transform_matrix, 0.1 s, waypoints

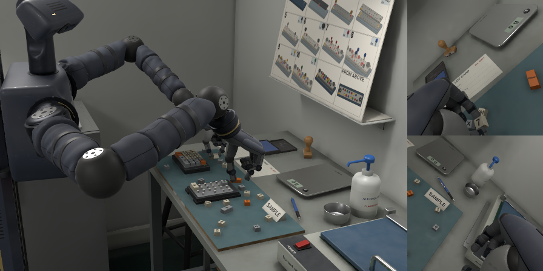R 506 -344 222, -8 -2 -100, 97 21 -9, 12, tips 15 28 124, 15 66 126, 6 43 74, -10 40 66, -21 39 60. L 572 154 68, 1 0 -100, -100 -3 -1, 5, tips 15 -32 124, 15 -61 125, 7 -43 73, -10 -41 64, -21 -39 58. Base. Camera 143 -1485 793, 21 91 -36, 97 -23 1
right matrix: -0.214 0.973 -0.085 0.506 0.977 0.213 -0.015 -0.344 0.003 -0.086 -0.996 0.222; gripper: 0.012; thumb: 0.015 0.028 0.124; index: 0.015 0.066 0.126; middle: 0.006 0.043 0.074; ring: -0.010 0.040 0.066; little: -0.021 0.039 0.060
left matrix: 0.028 -1.000 0.013 0.572 -1.000 -0.028 -0.002 0.154 0.003 -0.013 -1.000 0.068; gripper: 0.005; thumb: 0.015 -0.032 0.124; index: 0.015 -0.061 0.125; middle: 0.007 -0.043 0.073; ring: -0.010 -0.041 0.064; little: -0.021 -0.039 0.058
base: 0.000 0.000 0.000

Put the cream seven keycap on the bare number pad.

right matrix: -0.210 0.974 -0.084 0.506 0.978 0.211 0.000 -0.344 0.017 -0.082 -0.996 0.222; gripper: 0.011; index: 0.014 0.065 0.126; middle: 0.006 0.043 0.075
left matrix: 0.034 -0.999 0.011 0.535 -0.999 -0.034 -0.004 0.039 0.004 -0.011 -1.000 0.068; gripper: 0.004; thumb: 0.015 -0.033 0.124; index: 0.015 -0.060 0.125; middle: 0.007 -0.043 0.072; ring: -0.009 -0.040 0.065; little: -0.021 -0.039 0.059
